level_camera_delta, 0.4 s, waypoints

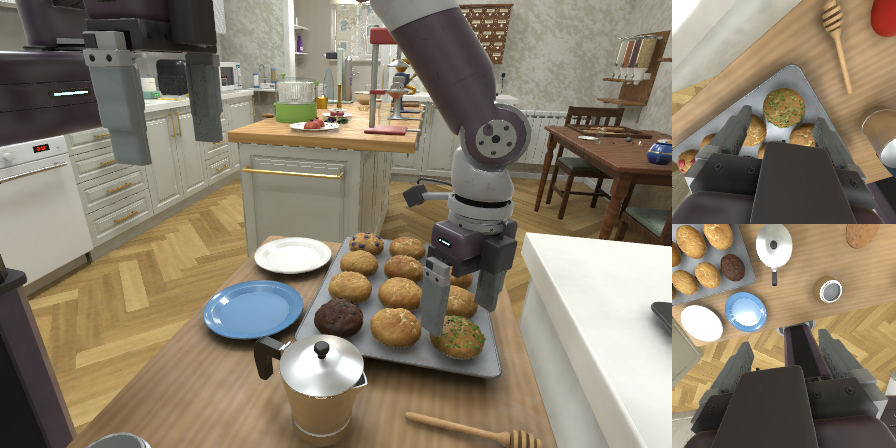R -149 66 352, 0 100 0, -29 0 -96, 94. L 163 289 401, -1 100 0, -85 -1 -52, 89. Camera 370, 0 39 92, 100 -1 0

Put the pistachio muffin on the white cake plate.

R500500500 L503534498500500500500
